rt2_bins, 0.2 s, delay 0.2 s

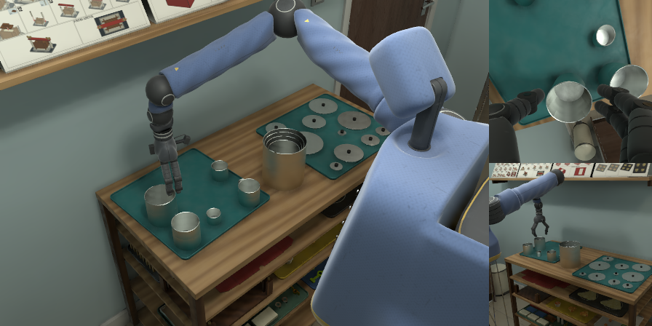R 825 -4 1007, -1 1 -100, -86 50 1, 85, tips 0 -54 176, 15 53 178, -15 53 178. Base. Camera -160 812 2081, 49 -61 -63, -78 -62 -1

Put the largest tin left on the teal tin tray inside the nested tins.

0 129 130 121 128 128 128 112 128 128 128 128 128 128 128 128 128 128 128 128
